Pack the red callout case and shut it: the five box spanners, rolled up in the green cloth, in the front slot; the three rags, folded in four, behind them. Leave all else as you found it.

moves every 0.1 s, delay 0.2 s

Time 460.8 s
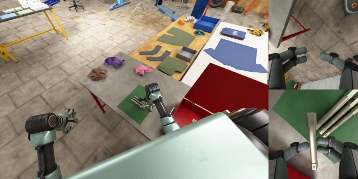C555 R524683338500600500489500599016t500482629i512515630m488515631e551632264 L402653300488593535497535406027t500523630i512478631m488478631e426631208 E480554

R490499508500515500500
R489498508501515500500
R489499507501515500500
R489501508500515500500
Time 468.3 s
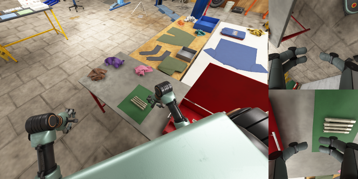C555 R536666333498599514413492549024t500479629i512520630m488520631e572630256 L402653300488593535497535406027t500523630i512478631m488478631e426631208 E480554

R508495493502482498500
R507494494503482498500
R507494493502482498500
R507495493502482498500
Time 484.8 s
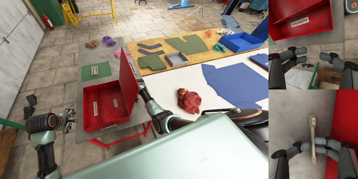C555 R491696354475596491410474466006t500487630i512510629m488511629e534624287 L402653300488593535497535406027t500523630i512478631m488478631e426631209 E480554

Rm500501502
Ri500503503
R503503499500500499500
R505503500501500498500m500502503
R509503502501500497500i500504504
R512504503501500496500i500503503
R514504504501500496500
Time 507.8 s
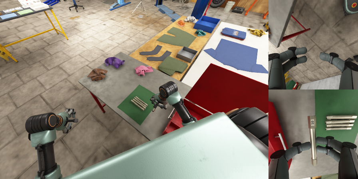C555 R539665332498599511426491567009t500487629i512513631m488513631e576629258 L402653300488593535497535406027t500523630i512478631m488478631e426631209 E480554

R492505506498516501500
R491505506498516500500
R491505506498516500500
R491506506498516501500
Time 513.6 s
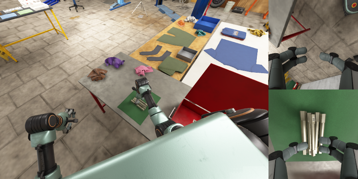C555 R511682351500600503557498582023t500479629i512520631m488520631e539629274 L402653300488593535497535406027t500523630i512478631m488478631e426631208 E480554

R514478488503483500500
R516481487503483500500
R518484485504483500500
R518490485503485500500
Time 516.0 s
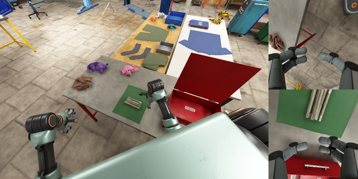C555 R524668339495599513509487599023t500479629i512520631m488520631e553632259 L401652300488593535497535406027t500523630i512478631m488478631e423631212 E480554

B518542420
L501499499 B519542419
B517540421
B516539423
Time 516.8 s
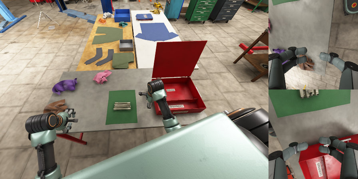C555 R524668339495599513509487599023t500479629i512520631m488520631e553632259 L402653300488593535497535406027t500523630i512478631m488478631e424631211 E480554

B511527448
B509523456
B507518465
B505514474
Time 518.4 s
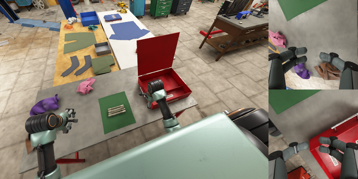C555 R524668339496599513509487599023t500479629i512520631m488520631e554632260 L402653300488593535497535406027t500523630i512478631m488478631e426631209 E480554

E543518
E568529
E576532
E560526
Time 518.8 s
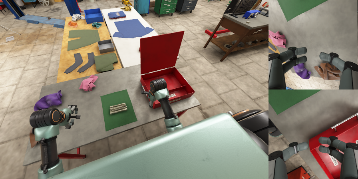C557 R535667336497599513519487597023t500479629i512520631m488520631e557631255 L409652310491593536488535407027t500523630i512478631m488478631e424630216 E486557

hold
hold
hold
hold
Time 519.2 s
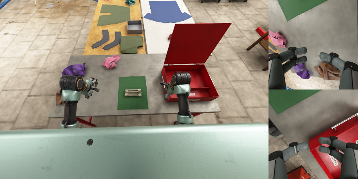C563 R559665326500599514542487590023t500479629i512520631m488520631e561629241 L430650330500593537466535413027t500523630i512478631m488478631e423628236 E500563

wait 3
Lt500503503i500497503m500497503
Lt500514512i500485511m500485511
Lt500531517i500466517m500466517
Lt500540513i500458512m500458512
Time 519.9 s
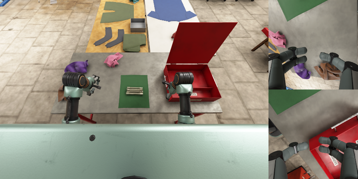C564 R560665325500599514543487589023t500479629i512520631m488520631e561629241 L431650331501593537465535413031t500525632i512476633m488476633e423628237 E500563

Lt500533505i500465504m500465504
Lt500520499
Lt500511497i500492498m500492498
Lt500506498i500497499
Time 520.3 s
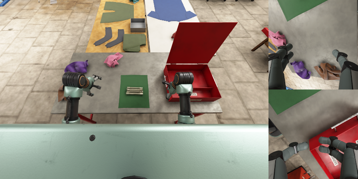C564 R560665325500599514543487589023t500479629i512520631m488520631e561629241 L431650331501593537465535413119t500567648i512431648m488431648e423628237 E500563

hold
Rt500497504i500503503m500503503 Lt500501500m500499500
Rt500488511i500515512m500515512
Rt500468517i500534517m500535517
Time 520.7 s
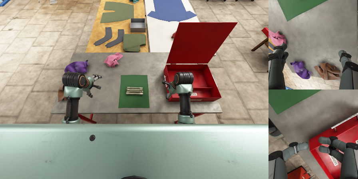C564 R560665325500599514543487589023t500479629i512520631m488520631e561629241 L431650331501593537465535413126t500575645i512426646m488427646e423628237 E500563

Rt500455512i500544512m500544512
Rt500460504i500537503m500537503
Rt500477499i500521499
Rt500490498i500509498m500509498
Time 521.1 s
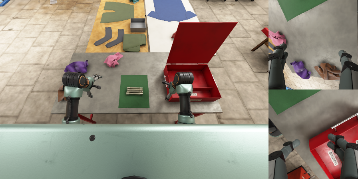C564 R560665325500599514543487589101t500441647i512560649m488560649e561629241 L431650331501593537465535413126t500575645i512426646m488426647e423628237 E500563

hold
Rt500499500
Rm500501500 B496500500
B484500500
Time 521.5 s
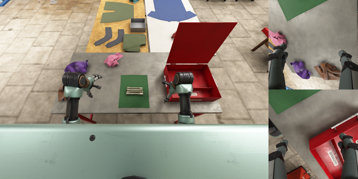C564 R560665325500599514543487589126t500425645i512574646m488573646e561629241 L431650331501593537465535413126t500575645i512426646m488426647e423628237 E500563

B469500500
B455501500
B447501500
B441501499
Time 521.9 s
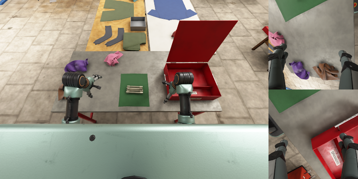C564 R560665323500599513543488590126t500425646i512574646m488574646e561629234 L431650329501593537465535413126t500575645i512426646m488426647e422628230 E500563

B444501499
B449501500
B461501500
B473501500
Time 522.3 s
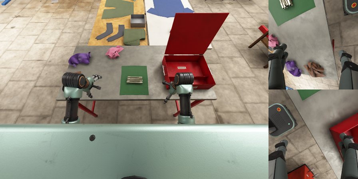C563 R560665326500599514543487589126t500425646i512574646m488574646e561630241 L431650331501593538465536413126t500575645i512426646m488426647e423628237 E500563

B489500500
hold
hold
hold
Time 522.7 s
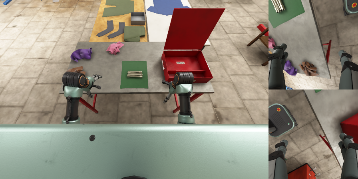C563 R560664326500599514543487589126t500425646i512574646m488574646e561630243 L431650332501593538465536413126t500575645i512426646m488426647e423628239 E500563

hold
hold
hold
hold
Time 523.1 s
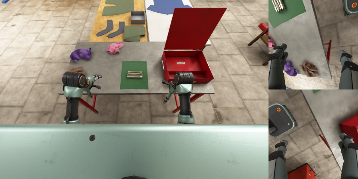C564 R560665325500599514543488590126t500425646i512574646m488574646e561629240 L431650331501593537465535413126t500575645i512426646m488426647e423628236 E500563

hold
hold
hold
hold
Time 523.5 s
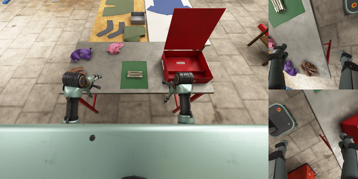C563 R560665325500599514543487589126t500425646i512574646m488574646e561629241 L431650331501593537465535413126t500575645i512426646m488426647e423628237 E500563

hold
hold
hold
R497500503500498501500t500503500i500497500m500497500 L504502502499499499500t500497500i500503500m500503500
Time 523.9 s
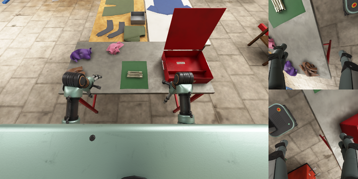C563 R560665325500599514543487589126t500425646i512574646m488574646e561629241 L431650331501593537465535413126t500575645i512426646m488426647e423628237 E500563

R492499508500497501500t500511500i500488500m500488500 L510505504497498498500t500489500i500511500m500511500
R488500513499495502500t500511500i500487500m500488500 L515508507496497497500t500488500i500512500m500512500
R485501517499494502500t500510500i500488500m500489500 L519510510495495497500t500490500i500511500m500511500
R483502518500493502500t500507500i500488500m500489500 L520512511495495496500t500493500i500511500m500511500
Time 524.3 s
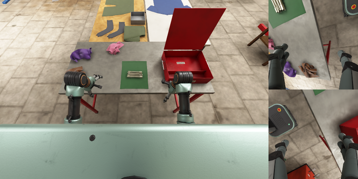C563 R558665328499599514540488591116t500432646i512566647m488566647e558629245 L434652332502594535468533411117t500568646i512434647m488434647e429629240 E500563

R483503517500493503500t500506499i500488500m500488500 L520512511494495496500t500494500i500511500m500511500
R484504515499493503500t500506499i500488500m500489500 L519512510494495496500t500495500i500511500m500511500
R483505515499493502500t500507500i500488500m500488500 L520512511495495496500t500494500i500511500m500511500
R484506515500493502500t500508500i500488500m500488500 L519513511495496496500t500493500i500511500m500511500
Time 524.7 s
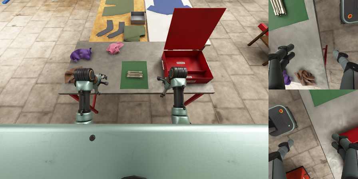C564 R550667336494599512531491595092t500442646i512551647m488552647e553628252 L443657337505596527476527407093t500558646i512447647m488448647e441629248 E500563

R484506515500493503500t500509500i500488500m500488500 L519514511495496496500t500492500i500512500m500511500
R485507513500493503500t500509500i500488500m500488500 L517514510495495496500t500491500i500512500m500511500
R484507513500493503500t500509500i500488500m500488500 L518514510494495496500t500491500i500512500m500512500
R484508512499493503500t500509500i500495500m500489500 L517514511494495496500t500491500i500512500m500512500
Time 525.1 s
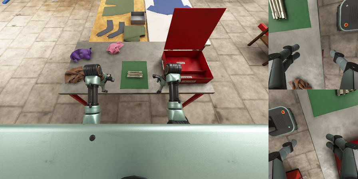C564 R543670342489599510521493598068t500452646i512536647m488538647e549626259 L451664342509598519484520403072t500549646i512461647m488461647e447627255 E500563

R484508512499492502500t500511500i500495500m500495500 L517515511495495496500t500491500i500505500m500506500
R485508511500493502500t500512500i500496500m500496500 L516515511495495496500t500489500i500505500m500506500
R485509511500493503500t500512500 L517515510495495495500t500488500
R485510510500494503500t500505499i500494499m500493499 L517515511495495495500t500497499i500504499m500504499
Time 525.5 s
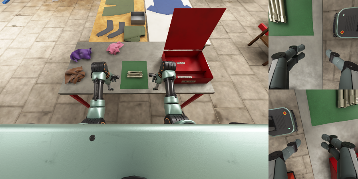C564 R536673348485599507510495599047t500464646i512528647m488527647e546624265 L459671347513598511493512401049t500538646i512472647m488472647e450625262 E500563

R485510510500495502500t500503500i500499500m500499500 L516515511495496496500t500490497i500509498m500509498
R486511508t500506499i500496499m500496499 L515515510t500496499i500502499m500502499
R486513507t500502500i500502500m500502500 L515516509t500489498i500506499m500506499
R487513506 L514515509t500500501i500496501m500496501
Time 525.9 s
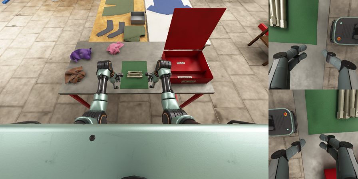C564 R530678353481598505502496600034t500472645i512524646m488523646e544621271 L466678352519598504500504400032t500528644i512479646m488479646e451622270 E500563

R489512505 L511513508
R492509504 L508510506
R494506502 L506506504
R497503500
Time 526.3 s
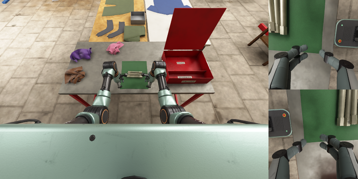C564 R525684356481598505502496600034t500474645i512525646m488525646e542619274 L472685356519598504499505400032t500525645i512476646m488477647e453619274 E500563

L501500499m500499500
hold
hold
hold
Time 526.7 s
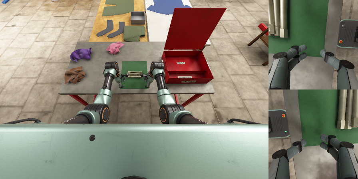C564 R523686356481598505502495600034t500474645i512525646m488525646e542619274 L473686357519598505500505400034t500526645i512475646m488475647e454619275 E500563

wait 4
L500498499
hold
hold
hold
R500501499 L501501499
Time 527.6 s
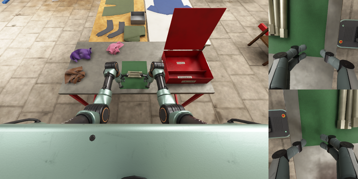C564 R524686356481598505502495600034t500474645i512525646m488525646e542619274 L473686357519598505500505400034t500526645i512475646m488475647e453619275 E500563

R500503499 L501503499
R500505500 L500505499
R499507500 L500507500500499499500
R499507500 L500507500
R500506499 L500506500
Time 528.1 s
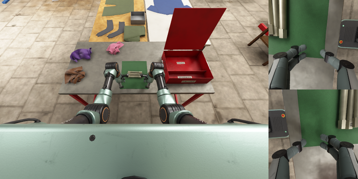C564 R523688357481598505502495600034t500474645i512525646m488525646e542618275 L473688357519598505500505400034t500526645i512475646m488475647e453618276 E500563

R500504499500500501500 L500505499
R500503499 L500503499
hold
hold
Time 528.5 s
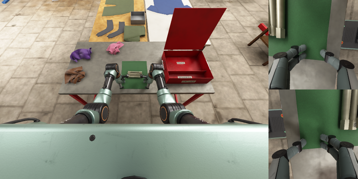C564 R523691357480598505502496600034t500474645i512525646m488525646e543618276 L473691357520598505500505400034t500526645i512475646m488475647e453618276 E500563

hold
hold
R500500500502500500500t500503500i500498500m500498500 L500500499501500500500t500498500i500502500m500503500
Rt500512497i500492498m500491498 L500500500502500500500t500490497i500508498m500508498
R500500500502501500500t500521493i500485496m500484496 L500500501502500500500t500481494i500515496m500515496
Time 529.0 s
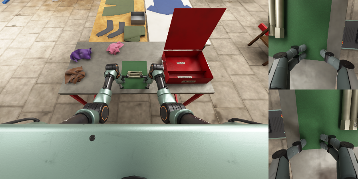C564 R523691357480598506502494600033t500474645i512525646m488524646e543618276 L473691357520598505500505400033t500526645i512476646m488476647e453618276 E500563

R500500501t500524490i500481494m500481494 L500500501502500500500t500476490i500519493m500519493
R500500502502500500500t500518492i500484495m500484495 L500499501t500481492i500516494m500516494
R500499501t500507498i500491498m500492498 L501499501502500500500t500509505i500494503m500495503
R500499500501500500500t500485508i500510505m500510505 L501499501t500509506i500494504m500495504
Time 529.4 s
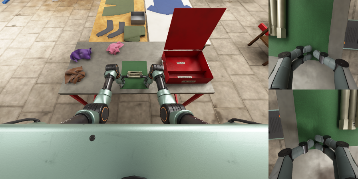C564 R523691358480598508503492600000t500498637i512507641m488506641e543618275 L473691358520598508500508400000t500503637i512494641m488494641e453618276 E500563

R500498501501500500500t500485508i500510505m500510505 L500499500501499500500t500511507i500493505m500493505
R500499501502501500500t500489506i500507504m500507504 L500499501502499500500t500502502i500498501m500498501
R500499501502501500500t500499503i500500502m500501502 L500499501t500502502i500500501m500500501
Rt500504499i500496499m500497499 L500499501501500500500t500498499i500502499m500502499
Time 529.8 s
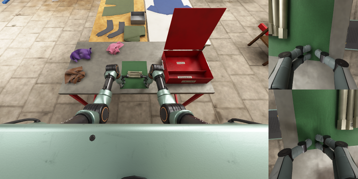C564 R523691359480597510503490599011t500486644i512515646m488513646e543619275 L473691359520597510501510401010t500514644i512486646m488487646e453619275 E500563

R499500502501500500500t500514494i500488495m500488495 L500499502t500489495i500509497m500509497
R500500503t500522488i500481492m500481492 L499500502t500480490i500516493m500516493
R500499502t500516492i500487495m500487495 L499499502i500514495
Rt500512494i500490496m500489496 L500498501t500508506i500495504m500496504
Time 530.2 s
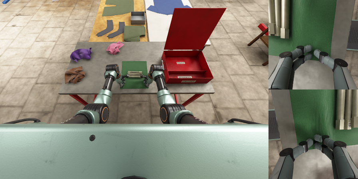C564 R523691360480597512503489599000t500497640i512505643m488504643e543618275 L473691360520597511501511401000t500504640i512494643m488495643e453618276 E500563

R500498500t500492506i500504504m500504504 Lt500507506i500497504m500497504
Rt500494506i500502504m500502504 Lt500505505i500499503m500499503
Rt500497504i500500503m500500503 L500499499t500498502i500503501m500503501
Rt500502501i500496501m500497501 Lt500496500i500504500m500504500
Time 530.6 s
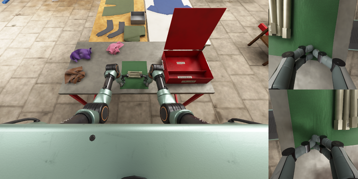C564 R523691361480597512503489599000t500494644i512506646m488505646e543618276 L473691361520597511501511401000t500508645i512492646m488493646e453618276 E500563

Rt500505500i500495500m500496500 Lt500495500i500505500m500505500
Rt500505500i500495500 L500500499t500495500i500505500m500505500
Rt500509496i500492496m500493497 Lt500495497i500504498m500504498
Rt500518490i500484492m500485493 L500501498500500500500t500484492i500512494m500512494
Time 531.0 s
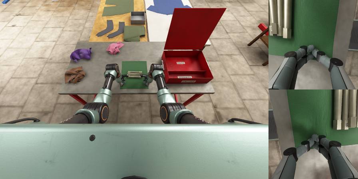C564 R523691361480597512503489599000t500494647i512504648m488503647e543618276 L473691361520597511501511401000t500505646i512496647m488496647e453618277 E500563

Rt500526483i500478487m500479488 Lt500476486i500519490m500519490
Ri500480488m500480489 Lt500475484i500520489m500521489
R500499499t500523485i500481489 L500499499t500477485
hold
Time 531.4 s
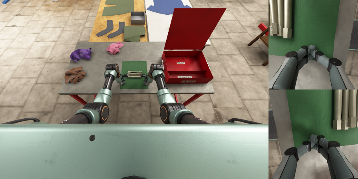C564 R523691361480597512503489599000t500498644i512500646m488500646e543618276 L473691361520597511501511401000t500501644i512498646m488498646e453618276 E500563

Lm500519490
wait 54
R500498498 L500498498
R500496498t500522486i500482490m500482490 L500496498t500479486i500518490m500518490
R500495498t500512492i500492494m500492494 L500495498t500489492i500509494m500509494
R500495497t500492499i500510499m500510499 L500494497t500509499i500491499m500490499
R500496496t500482501i500519501m500518501 L500496496t500521501i500485500m500484500
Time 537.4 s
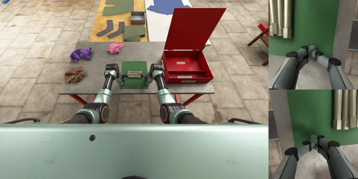C564 R523690361480597512503489599000t500498644i512500646m488500646e543618275 L473690361520597511501511401000t500501644i512498646m488499646e453618276 E500563

R500497496500500501500t500483502i500516501m500516501 L500498497500500499500i500479502m500479502
R500499496500500502500t500482502i500517501m500517502 L500499497500500498500t500517502i500483502m500483502
R501499497 L500499496500500498500
R501499496500500501500t500494500 L500499495500500498500
